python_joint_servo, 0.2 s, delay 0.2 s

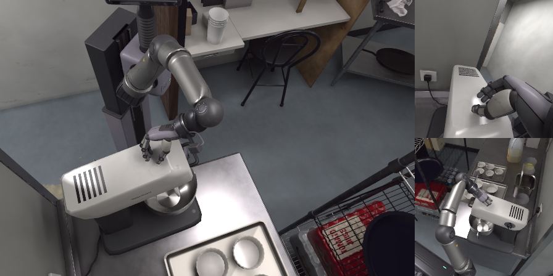R joints 157 -8 -50 71 152 102 -52, 319 -440 1337, -1 -49 -87, -99 -14 9, 15, tips 12 24 105, 18 51 105, 3 52 105, -10 52 102. Torso joints 784. Camera 508 -707 2035, -11 49 -87, 91 40 12
arm.servo_j([2.735, -0.135, -0.868, 1.239, 2.646, 1.786, -0.902])
arm.gripper.move(0.015)
arm.move_thumb(0.012, 0.024, 0.105)
arm.move_index(0.018, 0.051, 0.105)
arm.move_middle(0.003, 0.052, 0.105)
arm.move_ring(-0.010, 0.052, 0.102)
torso.move(0.784)

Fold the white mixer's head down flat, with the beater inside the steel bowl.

arm.servo_j([2.691, -0.183, -0.823, 1.329, 2.713, 1.758, -0.799])
arm.gripper.move(0.012)
arm.move_thumb(0.013, 0.027, 0.104)
arm.move_index(0.018, 0.052, 0.105)
arm.move_ring(-0.010, 0.051, 0.102)
